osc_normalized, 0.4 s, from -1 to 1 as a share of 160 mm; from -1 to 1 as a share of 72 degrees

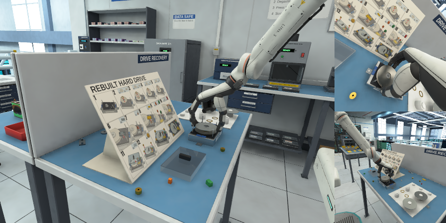R 554 -217 58, 1 0 -100, 100 -4 1, 87, tips 21 12 176, 33 120 178, 9 120 178, -14 60 82, -31 59 74. Base. Camera 340 571 369, 44 -85 -31, -88 -47 4

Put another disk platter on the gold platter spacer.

[0.008, -0.007, -0.016, 0.003, -0.001, 0.000, -0.06, 0.000, 0.000, 0.000, 0.000, 0.000, 0.000, 0.000, 0.000, 0.000, 0.000, 0.000, 0.000, 0.000, 0.000, 0.000, 0.000, 0.000, 0.000]
